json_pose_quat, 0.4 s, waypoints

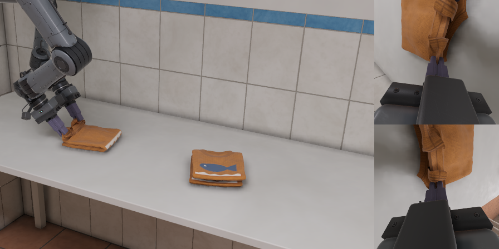R 104 0 855, 58 4 -81, 81 -14 57, 5. L 127 126 859, 53 -23 -81, -81 15 -57, 5. Base. Camera 652 -1584 1552, -5 93 -37, 100 7 4
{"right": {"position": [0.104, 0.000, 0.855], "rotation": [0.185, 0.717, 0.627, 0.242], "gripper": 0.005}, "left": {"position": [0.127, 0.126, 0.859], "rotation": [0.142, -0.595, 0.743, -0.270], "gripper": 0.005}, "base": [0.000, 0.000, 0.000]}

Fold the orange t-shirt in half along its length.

{"right": {"position": [0.104, 0.000, 0.851], "gripper": 0.000}, "left": {"position": [0.127, 0.126, 0.854], "rotation": [0.142, -0.595, 0.743, -0.271], "gripper": 0.000}}
